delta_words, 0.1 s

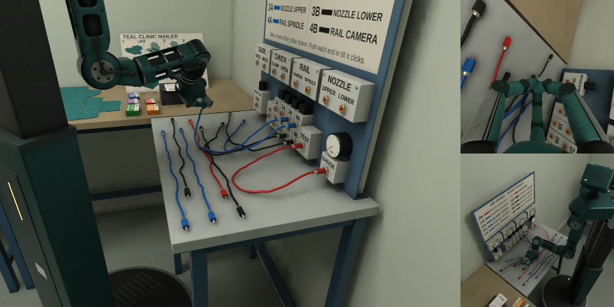R -86 337 1051, 30 67 69, 87 -49 10, 0, tips 0 -11 149, 0 0 144, -10 6 151. Base. Camera 444, 1 46 89, 100 -2 0

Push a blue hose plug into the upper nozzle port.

R right 6 up 20 near 48 tipnear 1 cw 8 tipright 3 open 29t500526483i478487479m535480468 B500500500
